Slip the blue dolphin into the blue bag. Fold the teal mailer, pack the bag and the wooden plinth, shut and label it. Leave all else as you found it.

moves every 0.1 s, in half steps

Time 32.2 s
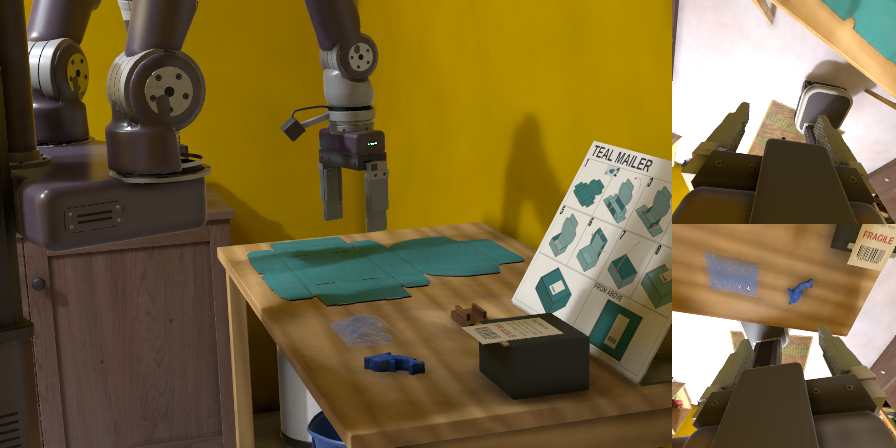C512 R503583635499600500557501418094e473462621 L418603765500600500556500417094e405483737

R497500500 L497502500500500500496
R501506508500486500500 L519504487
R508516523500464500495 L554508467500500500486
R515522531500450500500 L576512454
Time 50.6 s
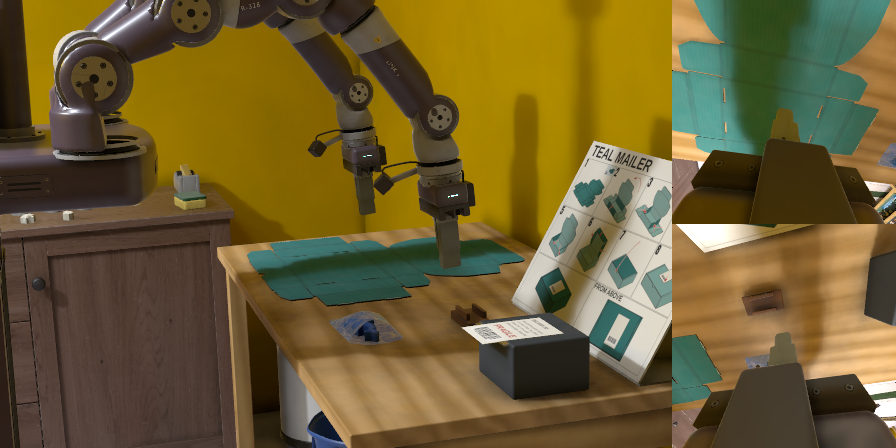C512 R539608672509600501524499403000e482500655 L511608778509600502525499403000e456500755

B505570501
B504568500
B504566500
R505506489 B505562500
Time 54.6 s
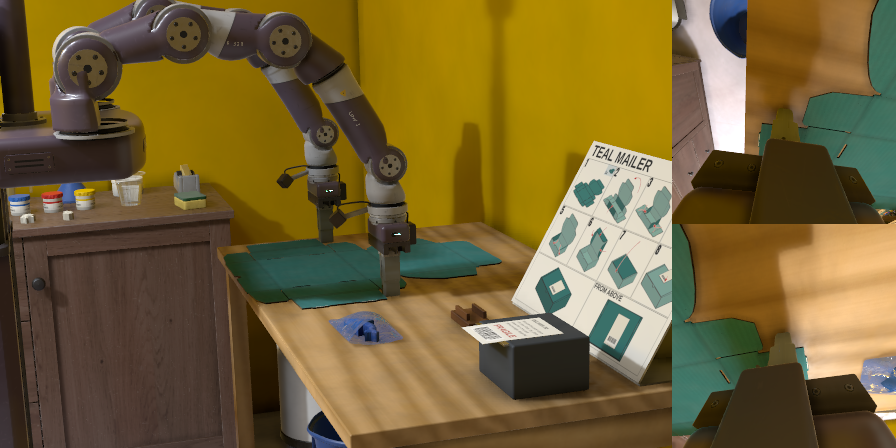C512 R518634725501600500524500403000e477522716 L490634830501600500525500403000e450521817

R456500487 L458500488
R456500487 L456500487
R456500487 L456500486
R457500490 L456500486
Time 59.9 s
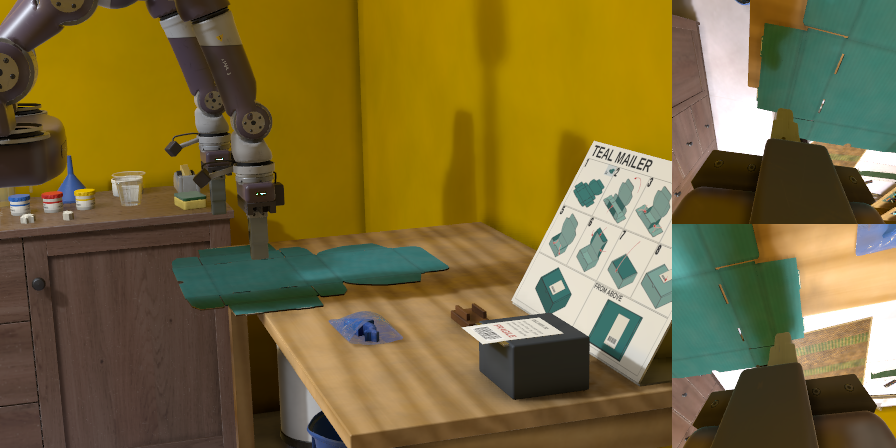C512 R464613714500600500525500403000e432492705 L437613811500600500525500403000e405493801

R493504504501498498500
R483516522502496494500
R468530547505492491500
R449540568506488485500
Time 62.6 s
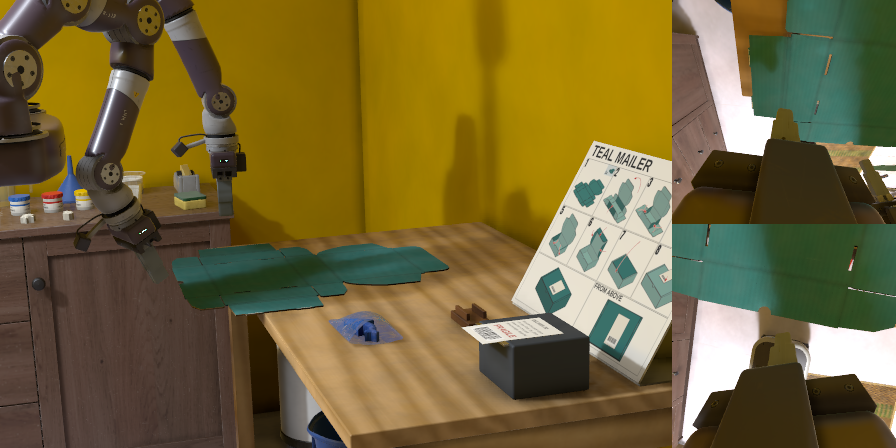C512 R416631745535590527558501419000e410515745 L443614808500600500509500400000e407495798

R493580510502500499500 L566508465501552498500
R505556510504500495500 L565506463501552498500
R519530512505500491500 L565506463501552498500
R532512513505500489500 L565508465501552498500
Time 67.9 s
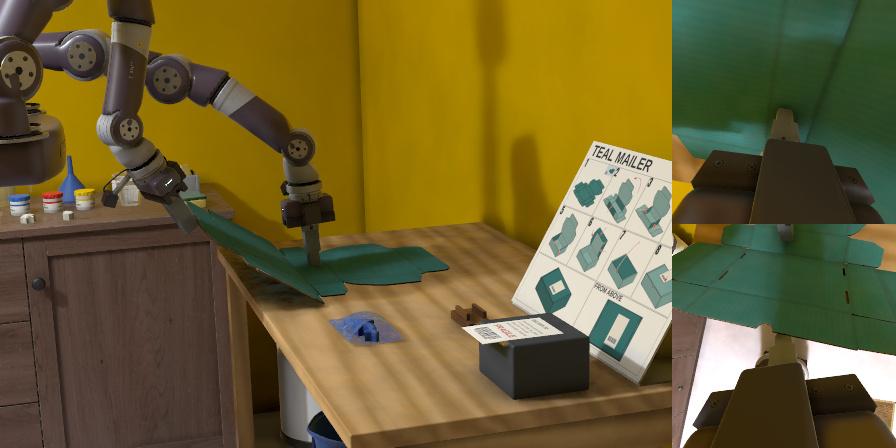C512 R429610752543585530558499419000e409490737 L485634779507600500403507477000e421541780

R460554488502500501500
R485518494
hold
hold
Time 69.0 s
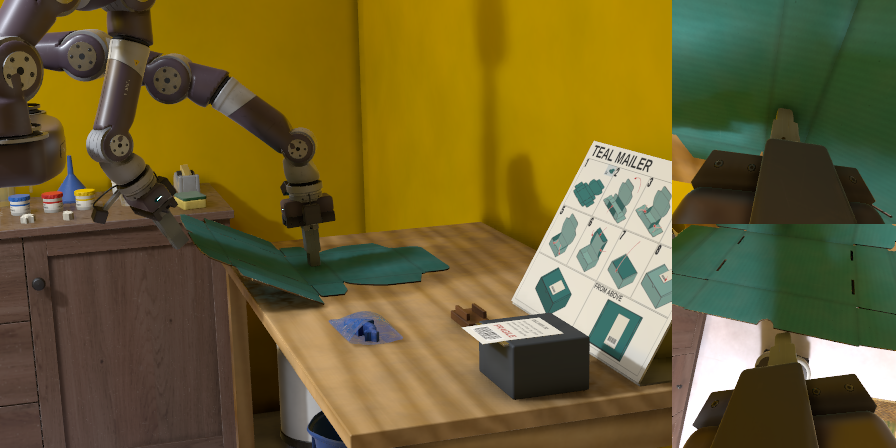C512 R425614751543585531558500419000e409498741 L485634779507600500403507477000e421540780

R483540495 L487470496
R465580490 L478432489499500502510
R460594488 L460436465499500502507
R462594489 L437470444500500506521
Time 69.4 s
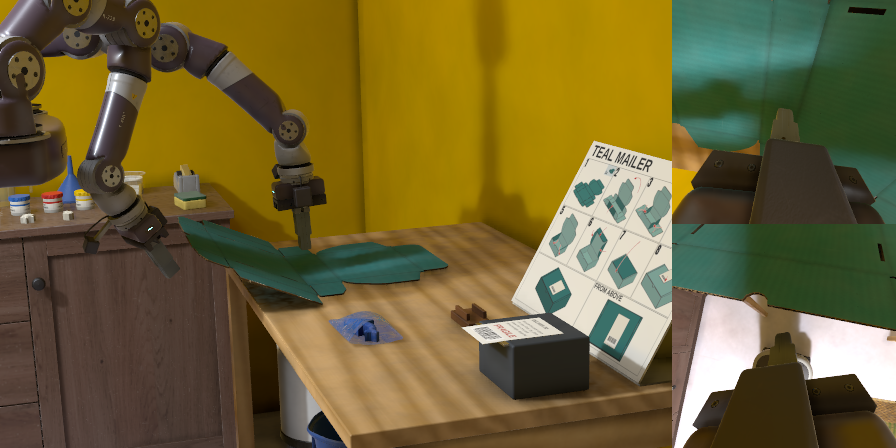C512 R420630750543585531558499419000e407513747 L479624774506600500403506477000e420525778

R474594490 L447492453502500509500
R486588492 L473500478
R493556494
R497520497
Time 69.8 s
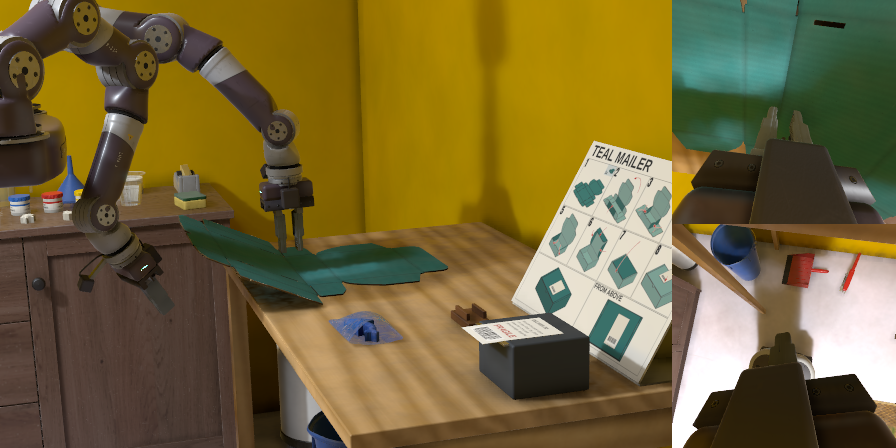C512 R417645749544585531558500419000e405532750 L475624770503600500403503477021e419521775

hold
hold
R497502497
hold
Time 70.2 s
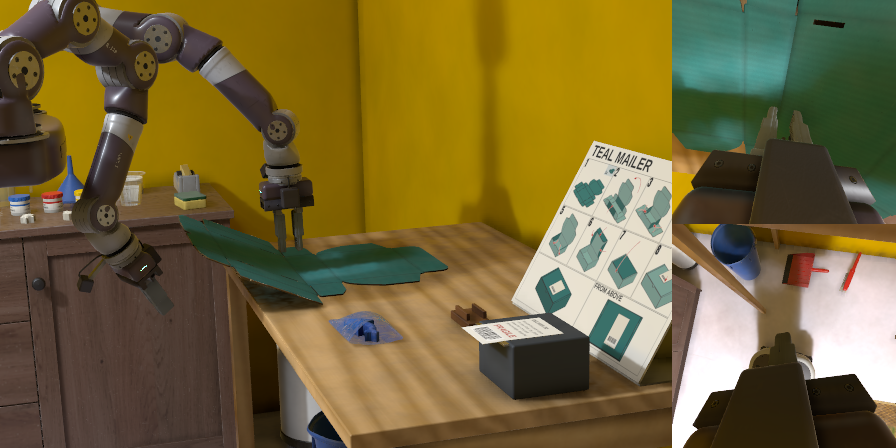C512 R417645749543585531558500419000e405532750 L475624770503600500403503477021e419521775

L499500498
hold
hold
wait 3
L494502498
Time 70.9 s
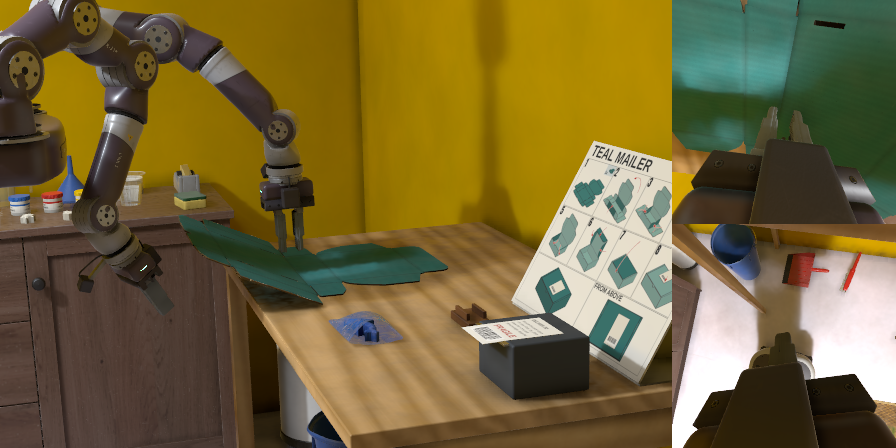C512 R417645749543585531558500419000e405532750 L475624770503600500403502477021e419521775

hold
L497500497
hold
hold
R520504502 L472512496500500500511
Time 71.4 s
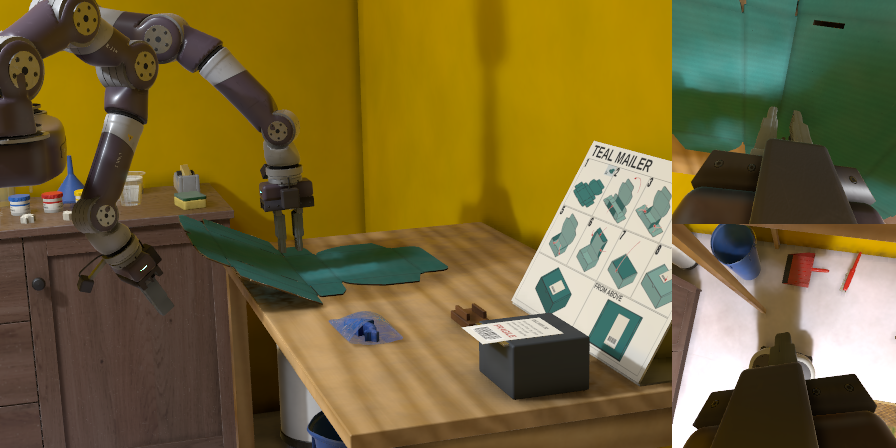C512 R417645749543585531558500419000e405532750 L475624770503600500403502477021e419521775

R536506506 L452526494500500500513
R528506504 L464538496
L486544498
R501500498 L496536499
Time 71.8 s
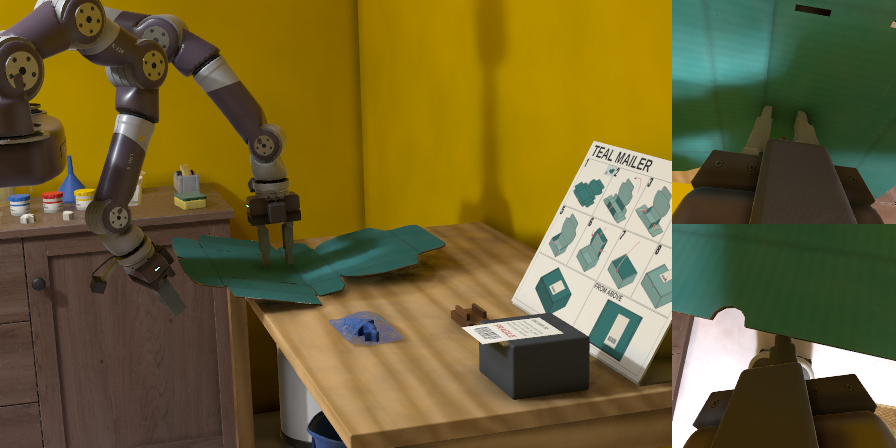C512 R422646751543585531558500419000e410532747 L468631770502600500403502477034e418523774

L498524499
L499518498
L497522497
hold
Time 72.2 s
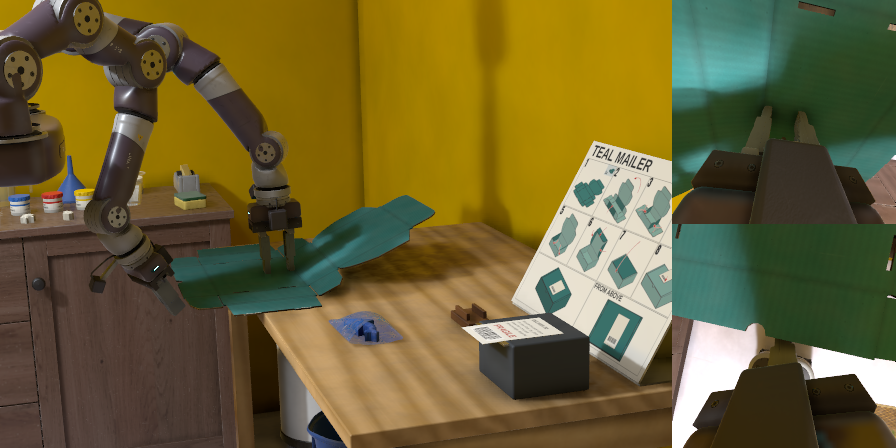C512 R422646751543585531558500419000e410531747 L468634770502600500403502477034e419526774

hold
hold
L496522499
R501498498
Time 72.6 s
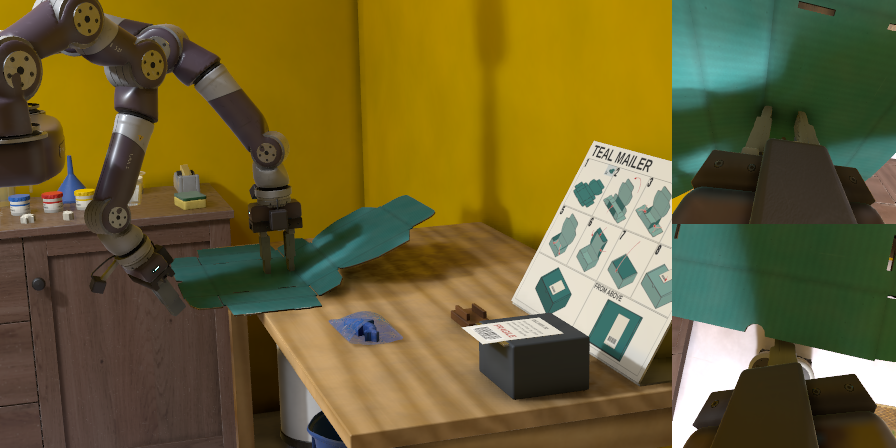C512 R422646751543585531558500419000e410532747 L468634770501600500403501477034e419526774

R506482500
R513466500
R511454499
R508448500
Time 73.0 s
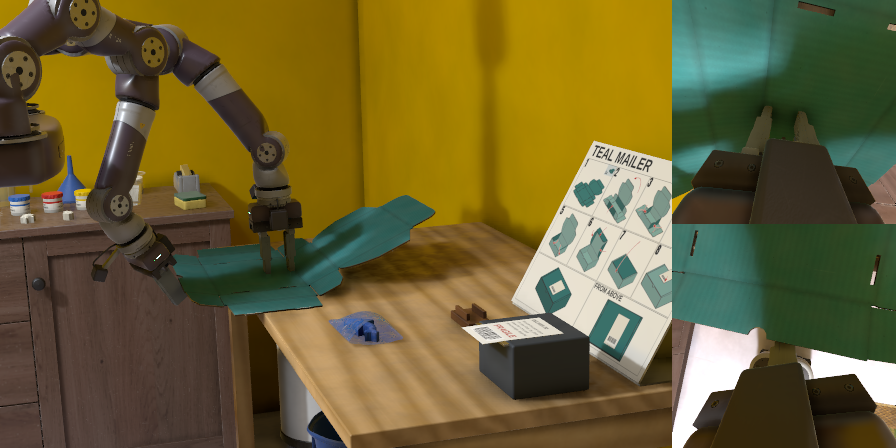C512 R423639751543585531558500419000e411525746 L469634770501600500403501477034e419527774

R514446502
R524448503
R539456503
R551462503
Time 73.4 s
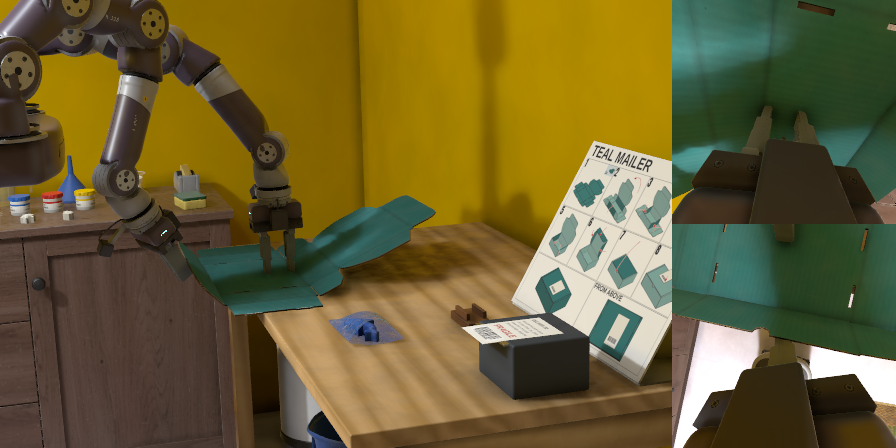C512 R428629751543585531558500419000e414513743 L469634770502600500403501477034e419527774

R557464504
R558468509
R557472511 L492524498
R557478512
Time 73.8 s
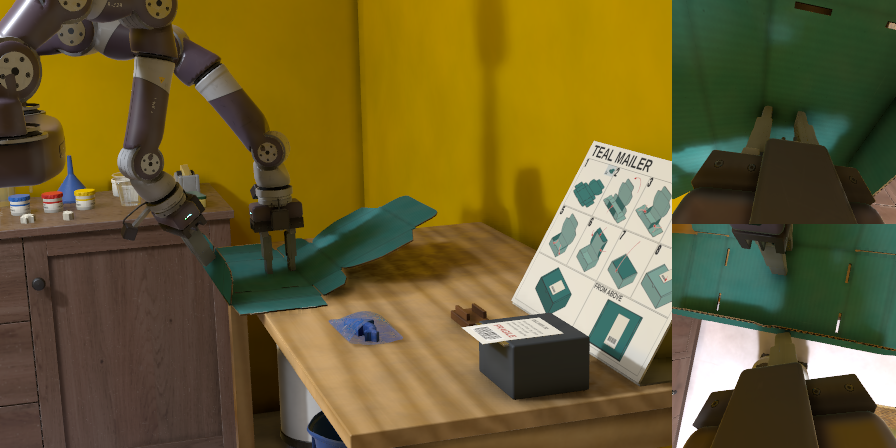C512 R439622753542585531558500419000e418504736 L469634770502600500403502476033e419527774

R553488511
R549498510 L492522500501500498500
R538510505
R528516504
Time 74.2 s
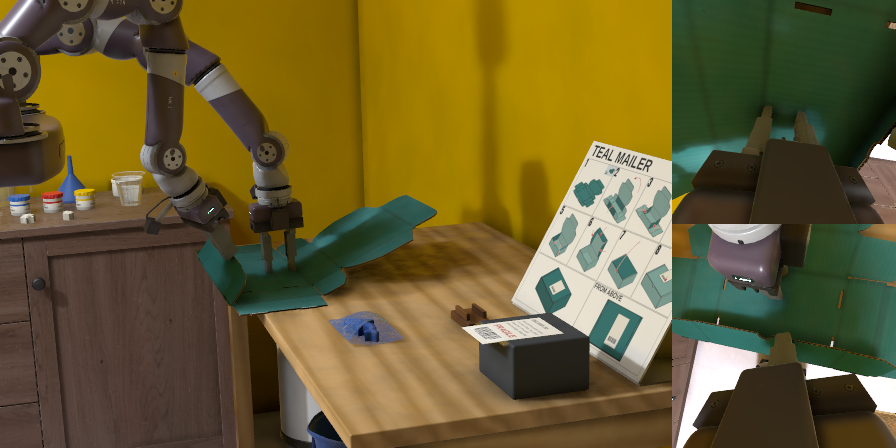C512 R448622756543585531558500419000e421503734 L469634770502600500403502476033e419526774

R522520502
R516522501
R513522500
R513524500
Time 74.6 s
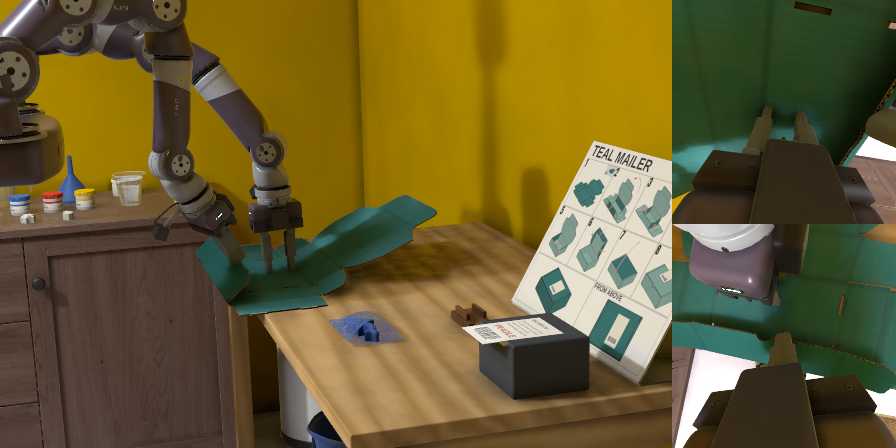C512 R451624756543585531558500419000e423506733 L469634770503600500403503476033e419527774

R511524499
hold
hold
hold
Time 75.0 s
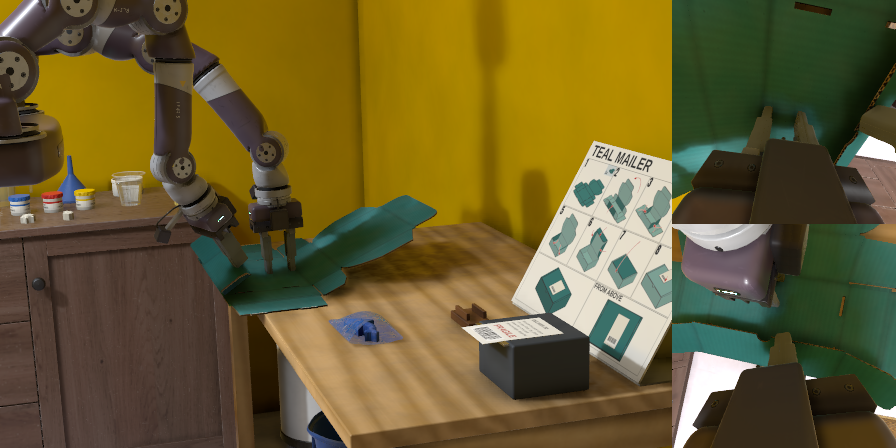C512 R452625757543585531558500419000e423508734 L469634770503600500403503476033e419527774

hold
hold
R491496495
R483478493
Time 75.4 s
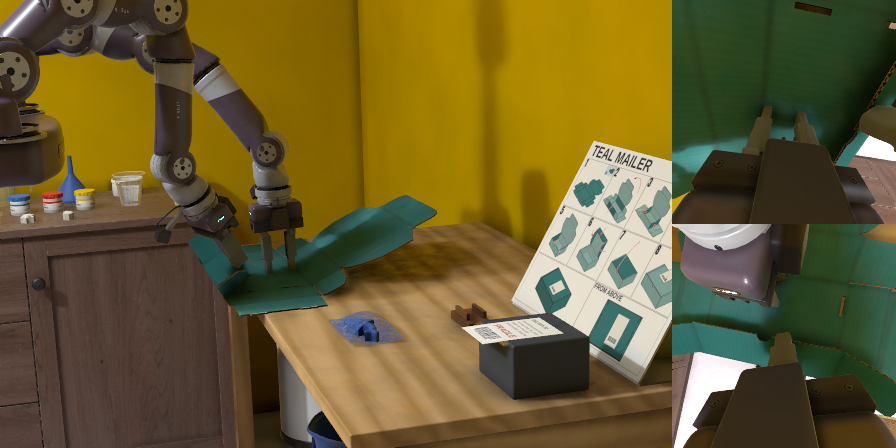C512 R451625756543585531558500419000e423507734 L469634770503600500403502476034e419527774

R493472496
R510476501
R526496503
R534518506
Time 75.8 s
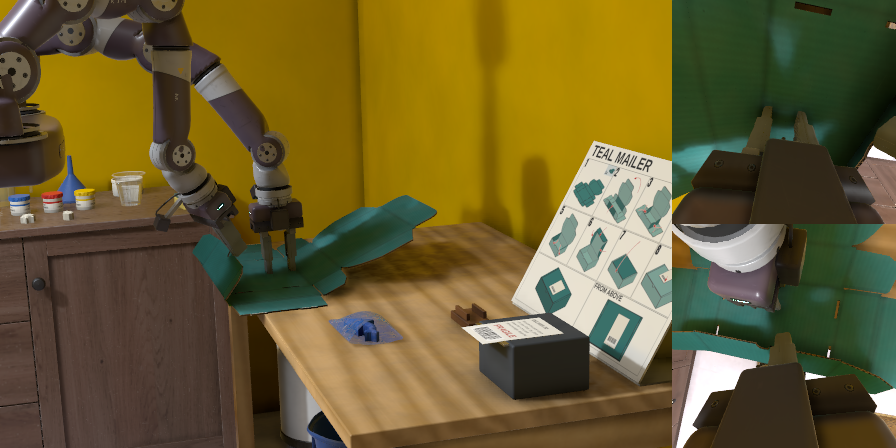C512 R453620757543585531558500419000e422502732 L469634770502600500403502476033e419526774

R520546502
R505562497
R497552497
R497532497
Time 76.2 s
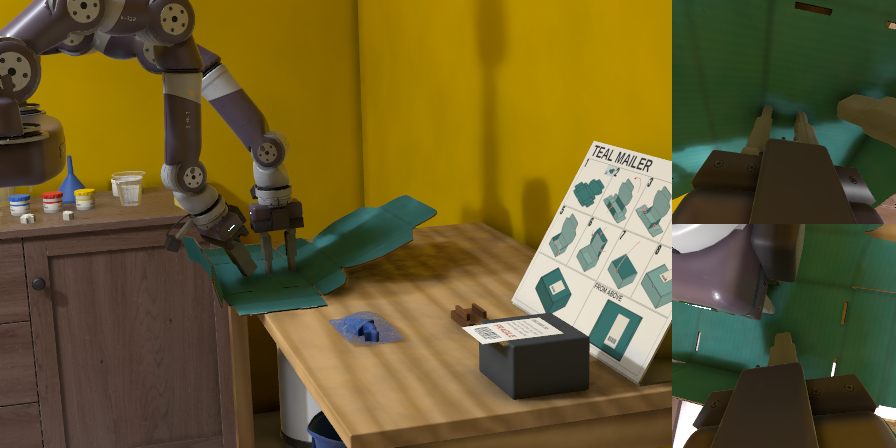C512 R456631757543585531558500419000e425513733 L469634770502600500403502476034e419526774

R497522497
R497520497
R497520495
hold
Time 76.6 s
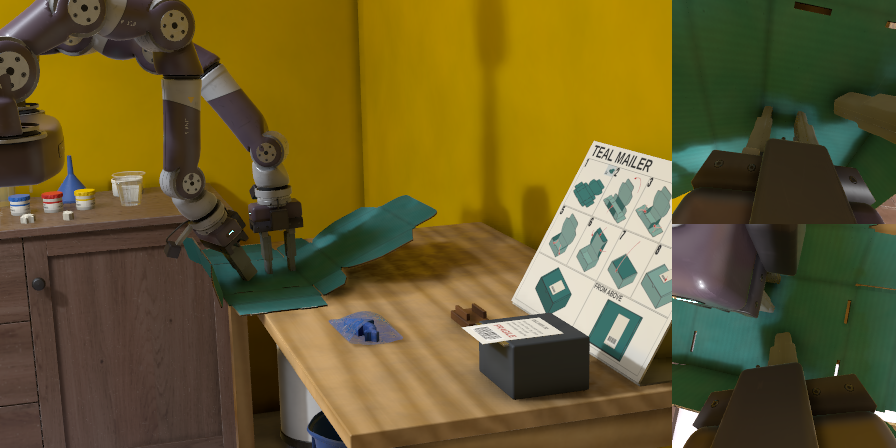C512 R455632757544584532558500419000e426515734 L469634770503600500403503476033e419527774

hold
L489480509500500500492
L485440523499498498467
L490426547490492491500
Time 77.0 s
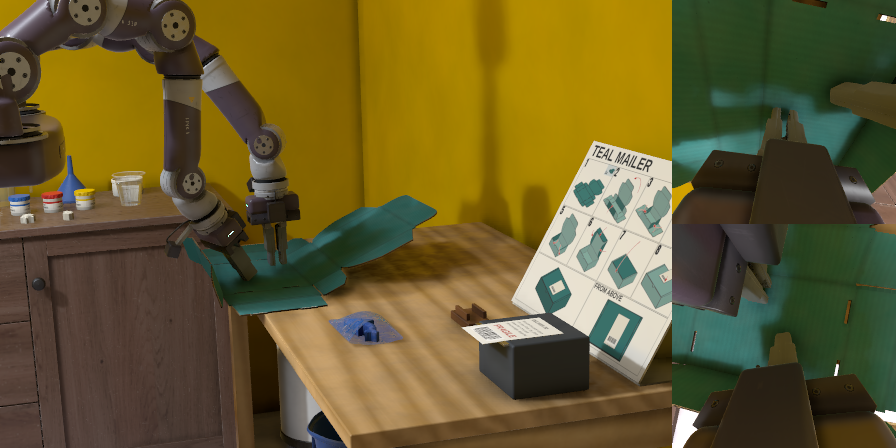C512 R455632757544584532558500419000e426514734 L468628772504600499403503476000e418519776

L488442569481486488500
L489460588475482486500
L490470597473480484500
L490474599472478483500
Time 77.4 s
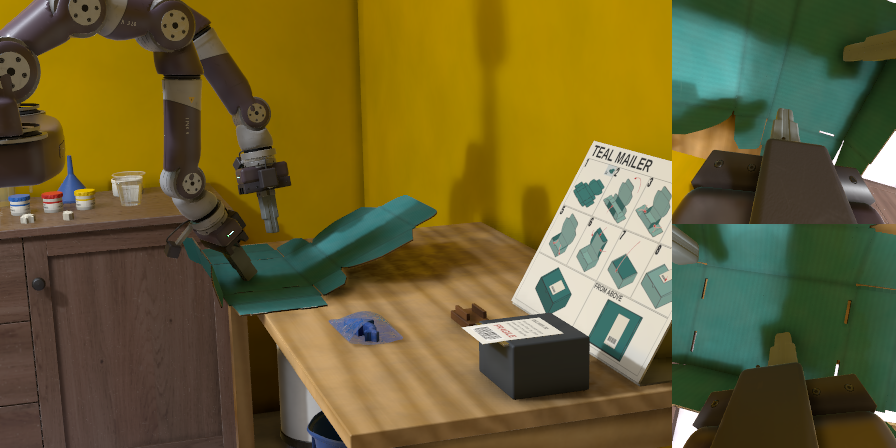C512 R455632757544584532558500419000e426515733 L465618790515597483408508462000e413507793

L491474595470478483500
L503482588468476480500
L523492580468474480500
L547508566464472479500
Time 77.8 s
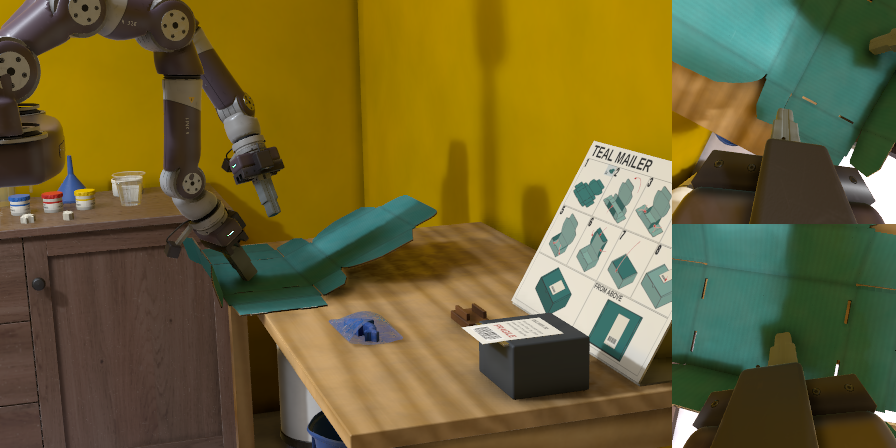C512 R455632757544584532558500419000e426515733 L467614810533588466418509444000e406509811

L570520554461470476500
L582528549461468476500
L577526543463468477500
L545516524476478483500
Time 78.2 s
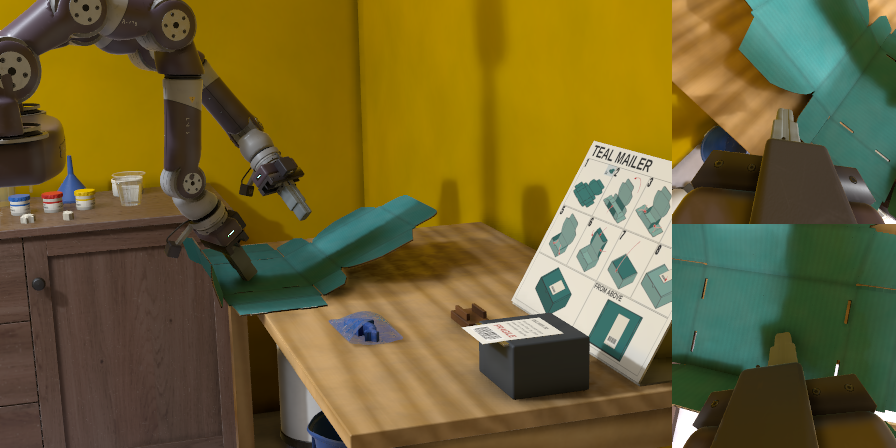C512 R455632757544584532558500419000e426514733 L484619822555569453433502425000e407531822

hold
hold
hold
L508532479500498500500
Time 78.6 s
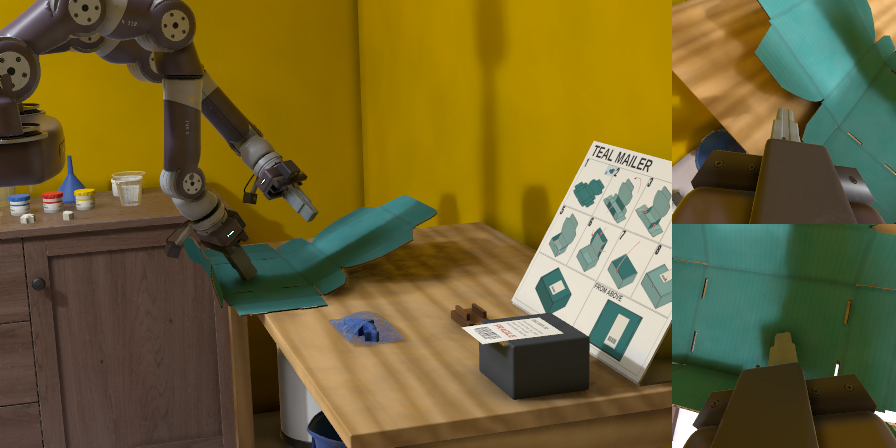C512 R455632757544584532558500419000e426515733 L486619823560565453437502423000e406534823

L517558463498498501500
L519560458498496501500
L518544459
L519524462
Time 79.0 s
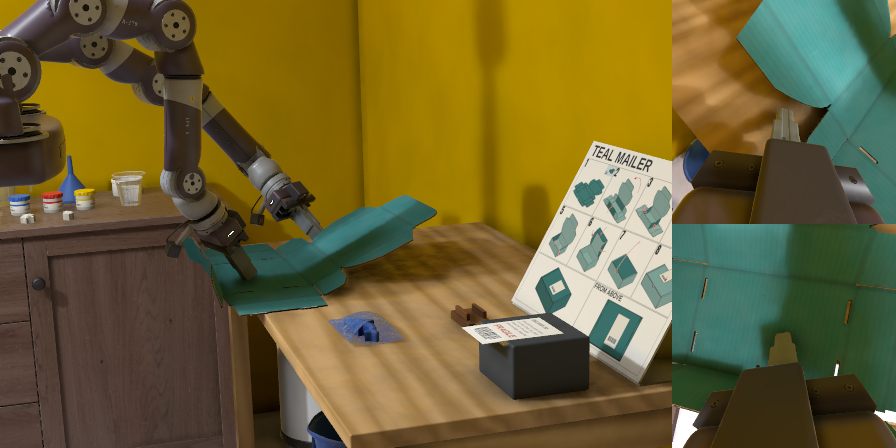C512 R455632757544584532558500419000e426514733 L490630816560565453438500422000e408546818

L519506464
L507484475498500499500
L490466485499502498500
L476458489499508498500e502462513
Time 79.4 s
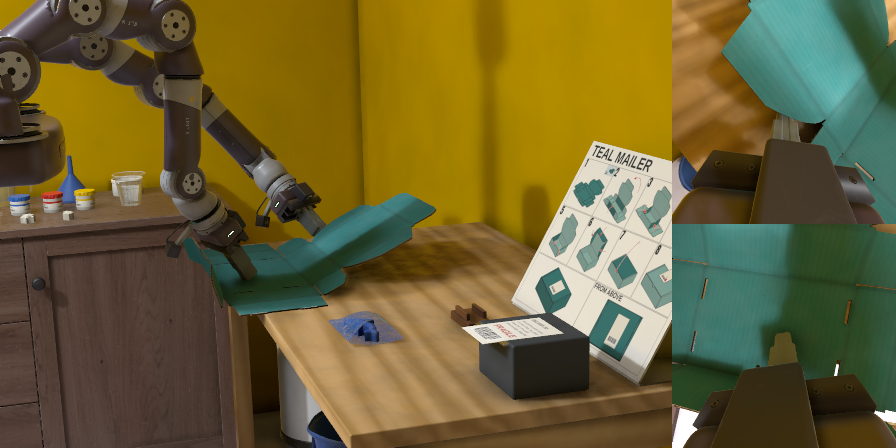C512 R455632757544584532558500419000e426514733 L492628811560564452438500422000e409544816

L470456487499512498500
L463456485498516499500
L453458482500518500500
L445462482500520500500
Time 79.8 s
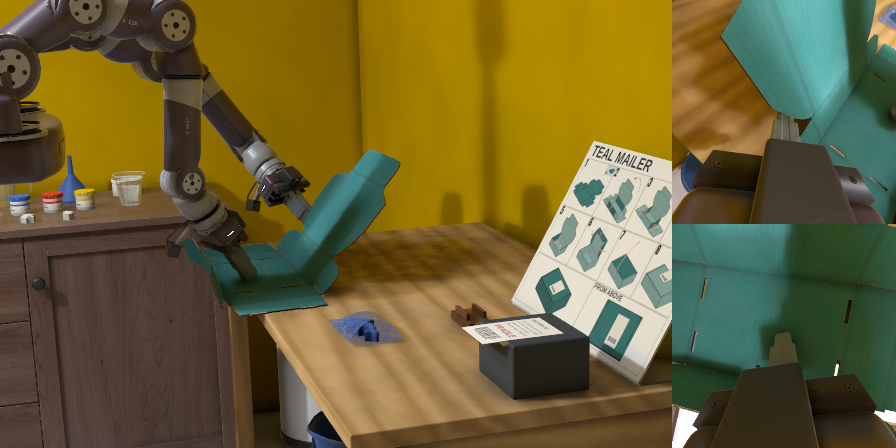C512 R455632757544584532558500419000e426514733 L485619809556563446430501428000e408532818

L441468481499522502500
L438476478499522502500
L434486476499520502500
L432496476499520502500
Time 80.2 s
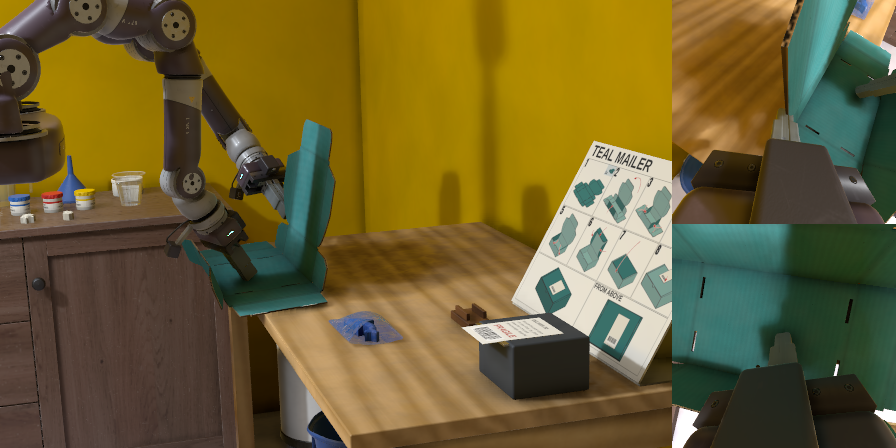C512 R455632757544584532558500419000e426514733 L472613806548564439421501439000e405522819

L435500475501522502500
L444496471503524503500
L456492464505526506500
L476498453508528507500
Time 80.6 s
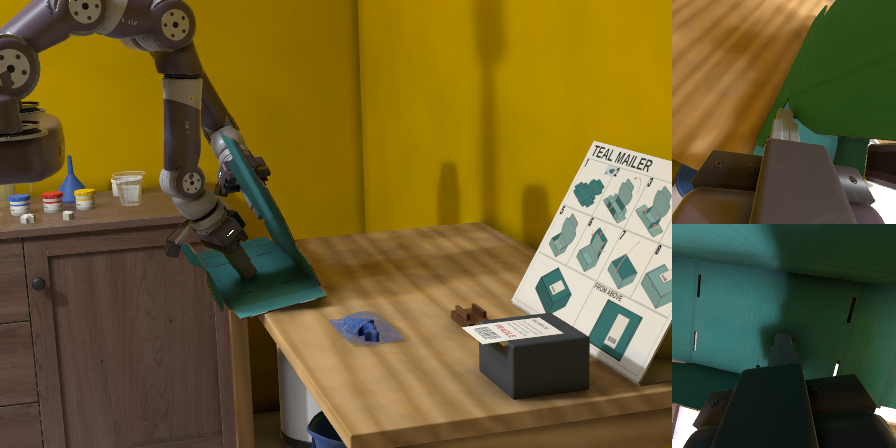C512 R455632757544584531558500419000e426514733 L460612802536566434412501452000e403517819

L491510445512528508500
L506524445512520508500
L515532448512510508500
L519538458510498507500
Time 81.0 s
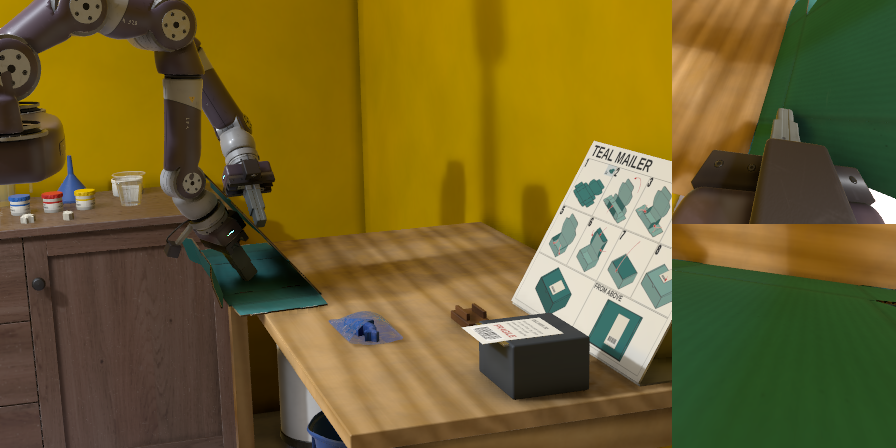C512 R456632757544584531558500419000e426514733 L461616793523574437406500465000e407517811

L518540474511488505500
L506536481508480502500
L490532485506476502500
L481530486504480501500
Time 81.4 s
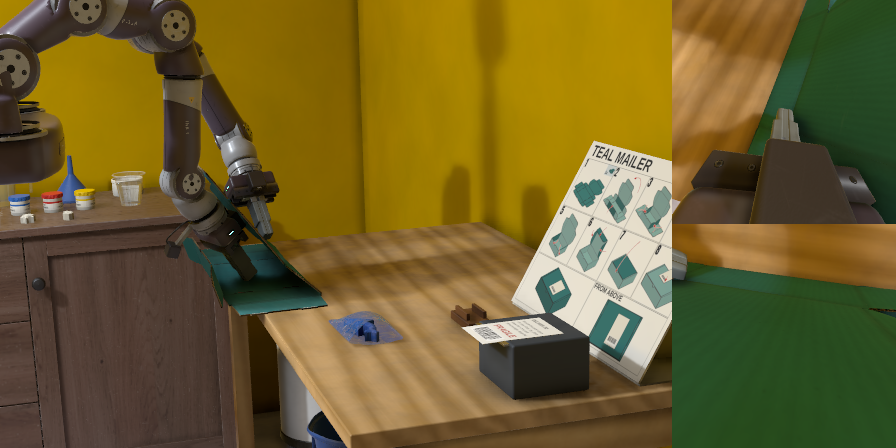C512 R455632757544584532558500419000e426515733 L463621790530579446411502454000e408518807

L477532485502488501500
L475536484
L473538484501498502500
L475536484
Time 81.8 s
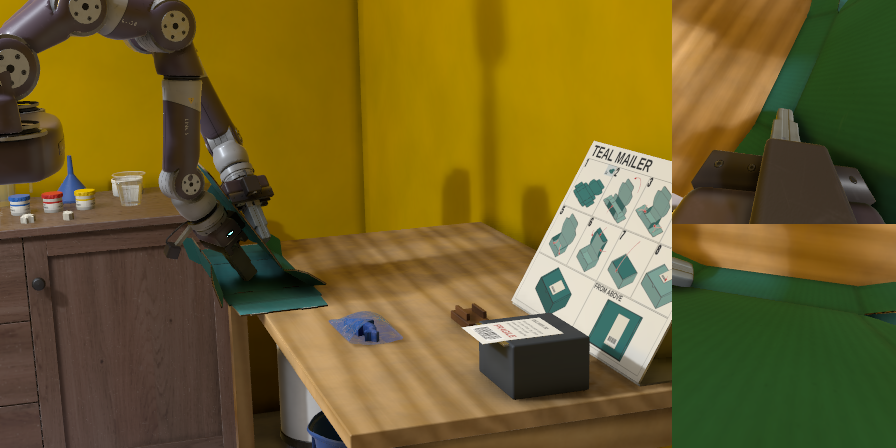C512 R455632757545584532558500419000e426515733 L461623790535579449414505449000e406518806

hold
hold
hold
hold
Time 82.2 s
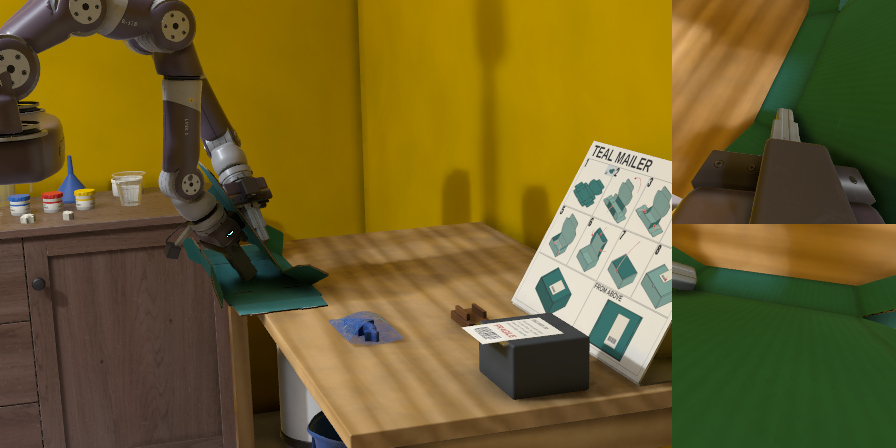C512 R455632757545584532558500419000e426515733 L461624790535579449414505449000e406519806

hold
L500500494494514505500
L510474503490526505500
R499520498 L501454519487524502500
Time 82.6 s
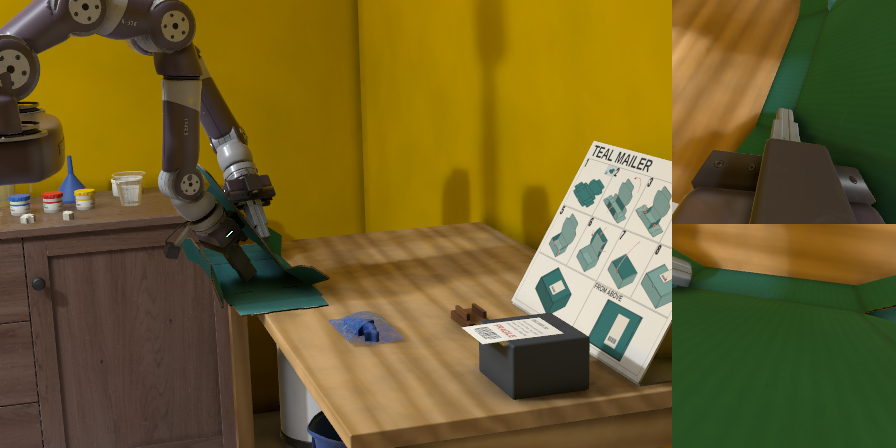C512 R455632757545584532558500419000e426515733 L462622790528577443410501457000e408519808

L482448532484516497500
L479454550485502494500
L487470567492486493500
L495482576498478493500
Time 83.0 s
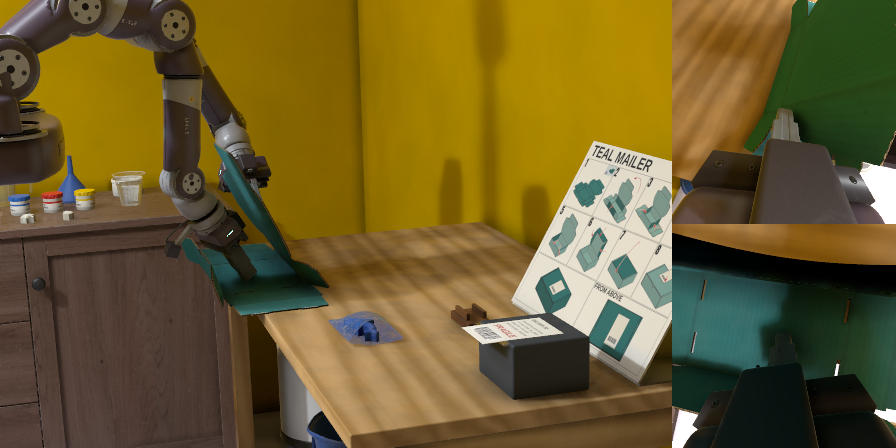C512 R455632757544584531558500419000e426514734 L459612801530571436409501459000e404515817

L503490576501476496500
L528502569507476504500
L556514558513476512500
L569526541516480517500
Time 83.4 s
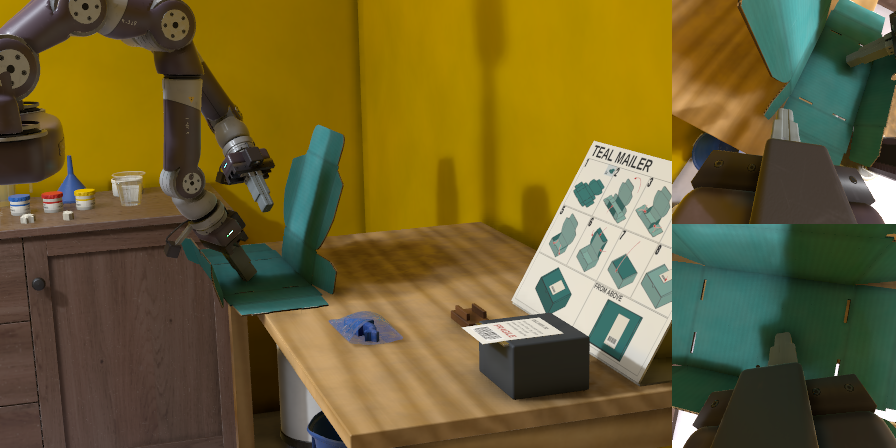C512 R455632757544584531558500419000e426514733 L465612816538574445417501444000e403517822

L568536524515484519500
L561554499517492520500
L547564481515498521500
L527544481511498514500
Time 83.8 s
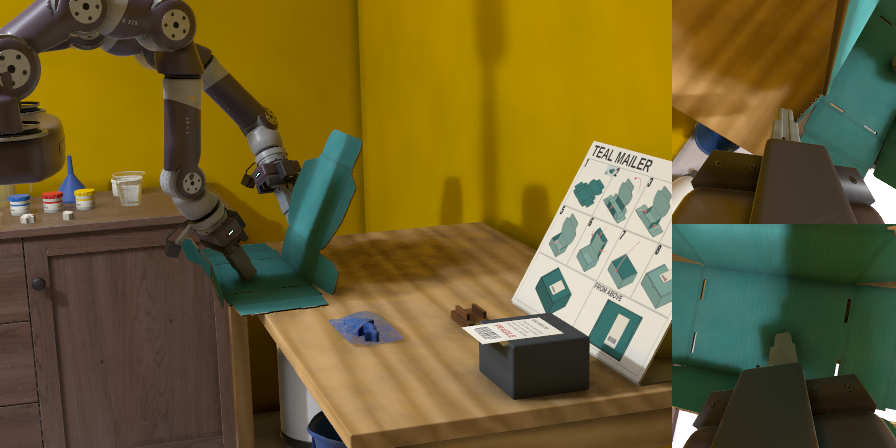C512 R455632757543584531558500419000e426514734 L478623818529584455421494439000e411530818

L507516490
hold
hold
hold
hold
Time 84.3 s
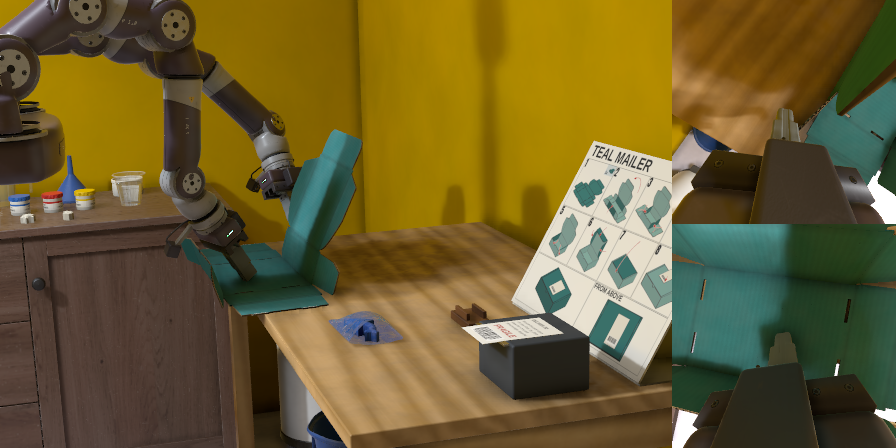C512 R455632757544584531558500419000e426514734 L479625817528586457422495438000e412532817

L499502496
L502502494
hold
hold
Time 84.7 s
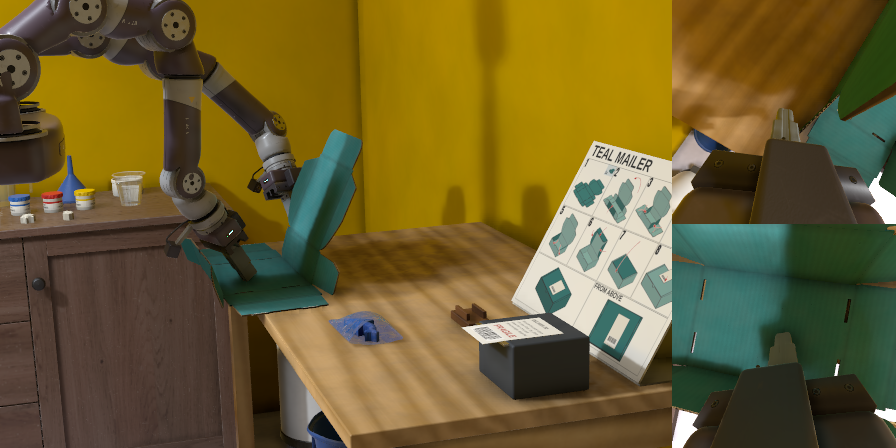C512 R455632757544584531558500419000e426514734 L480625817528586457422495438000e412533817

L495502494
L483514478500498500500
L469524464500494500500
L453510474499486502500
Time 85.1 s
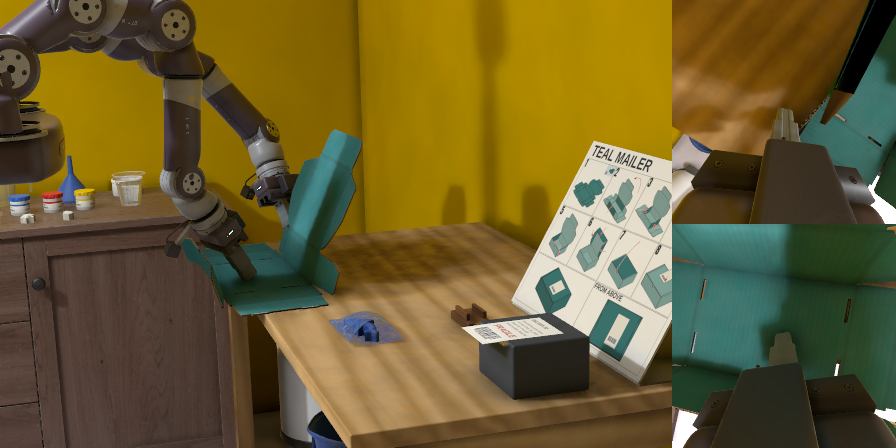C512 R455632757544584531558500419000e426514734 L475628813530586459424495435000e412531815

L441492487499476504500
L433488478498470506500
L436490469498466508500
L449492454498464508500
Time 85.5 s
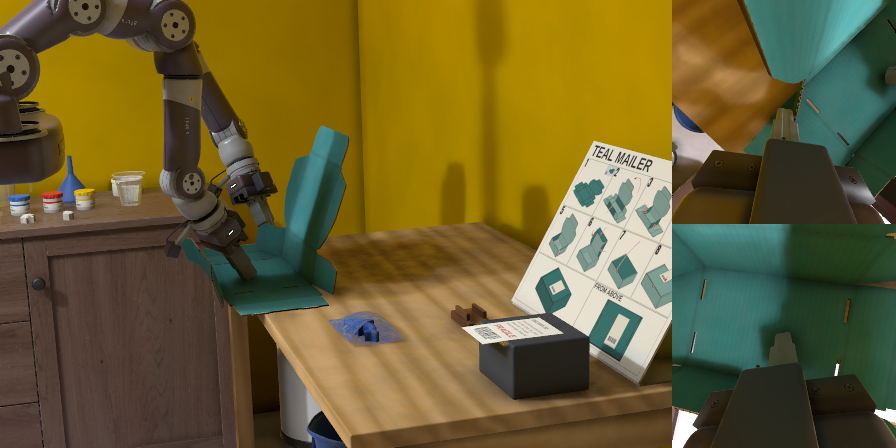C512 R455632757544584531558500419000e426515734 L462625808535587465442491419000e406518813

L459498442498466508500
L474504432498468506500
L490508428498470506500
L510510430499482504500
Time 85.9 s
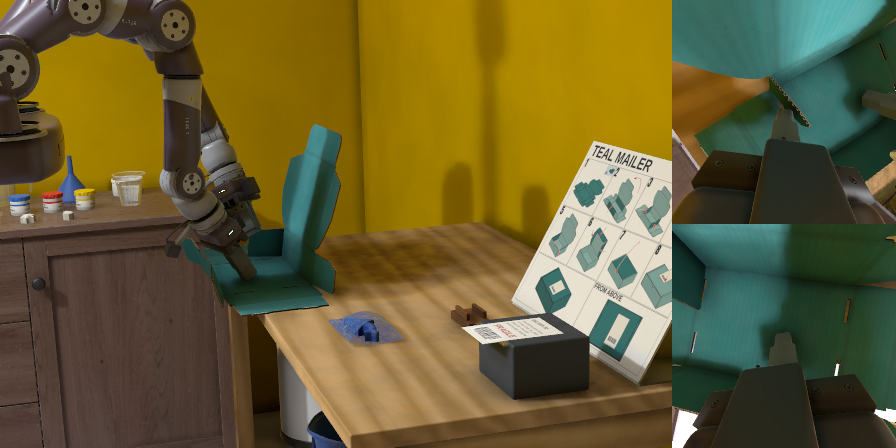C512 R455632757544584531558500419000e426515734 L458626794539588474463489408000e403513801

L528510433499494502500
L545514446
L551518461
L534512477
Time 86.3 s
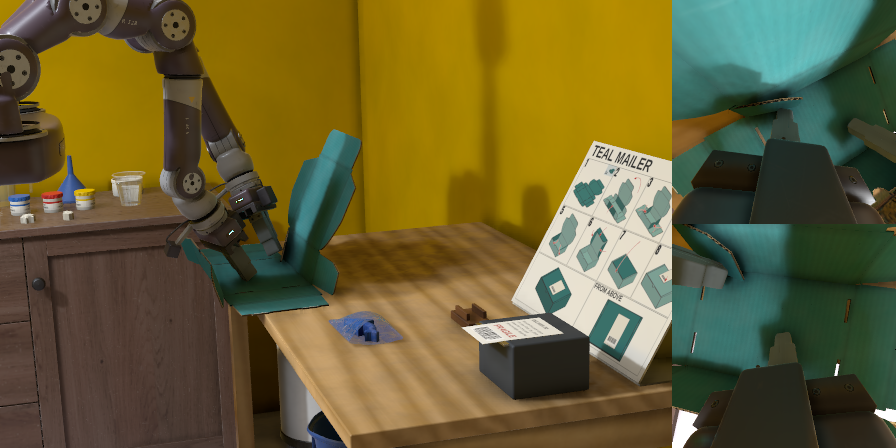C512 R455632757544584531558500419000e426514734 L468629784538589474464488408000e408517794

L506502493
L473488519
L448482543
L447486560
